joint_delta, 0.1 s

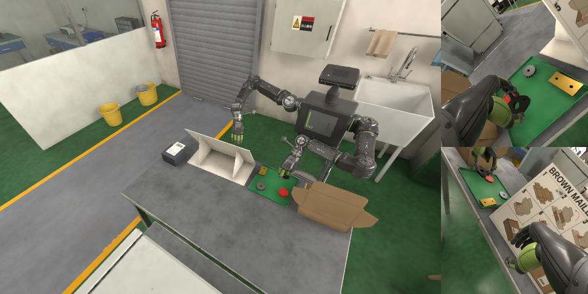R joints 50 104 -55 117 113 -48 -28, 363 -401 910, 0 1 -100, 82 58 1, 29, tips 15 25 124, 20 69 125, 4 69 125, -12 69 122, -28 71 109. L joints 88 13 -93 113 48 -90 95, 430 -49 877, 2 -1 -100, -99 10 -2, 37, tips 15 -18 124, 24 -69 125, 6 -71 125, -10 -42 56, -22 -41 51. Torso joints 337. Base. Camera 1238 150 1825, -56 -46 -69, -61 79 -3

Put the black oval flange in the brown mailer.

R500500500500500501500499t500499500r500500500 L508499505500511496498485t502473493i498513497m501513496r500499500l500500500 B500500500
